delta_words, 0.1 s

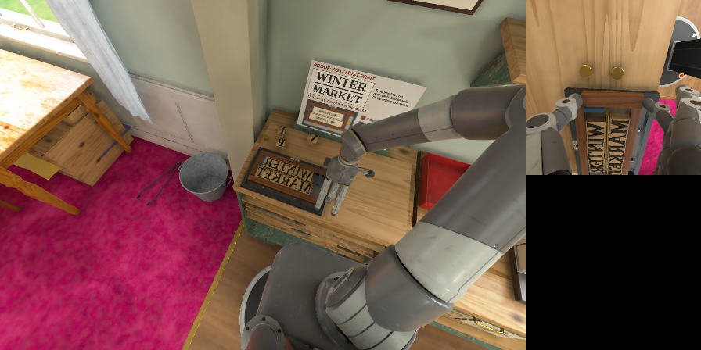R 273 791 404, -1 100 -2, -37 -2 -93, 104, tips 0 -66 176, 30 109 170, 0 62 178, -30 111 168. Base. Camera 878, 0 87 50, 100 0 0

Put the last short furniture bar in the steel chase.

R left 19 down 9 away 17 tipaway 0 close 15t500505500i500500500m500492500r500500500
